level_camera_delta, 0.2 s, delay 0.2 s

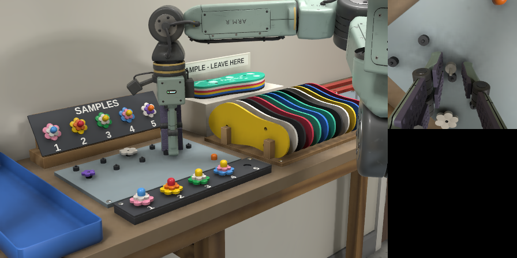R -54 336 996, 0 100 0, 11 0 -99, 23. Base. Camera 357, -1 29 96, 100 3 0

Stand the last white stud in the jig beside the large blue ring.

R500500500500500500485 B500500500
